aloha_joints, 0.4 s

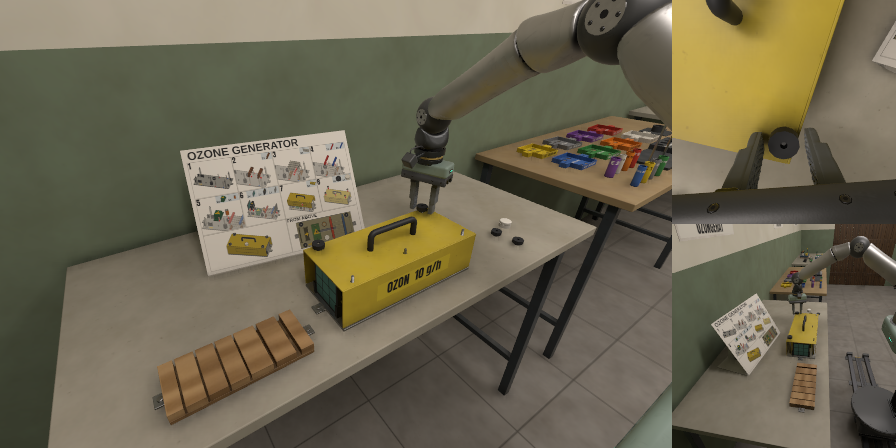R joints 14 51 7 74 -7 55 64, 666 -105 118, 0 0 -100, 93 36 0, 38. Torso joints 573. Base. Camera 129 468 511, 74 -44 -51, -52 -85 -1
[0.241, 0.887, 0.126, 1.296, -0.117, 0.965, 1.112, 0.34, 0.573, 0.000, 0.000, 0.000]

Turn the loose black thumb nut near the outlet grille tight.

[0.357, 0.907, 0.326, 1.296, -0.304, 0.986, 0.324, 0.34, 0.574, 0.000, 0.000, 0.000]
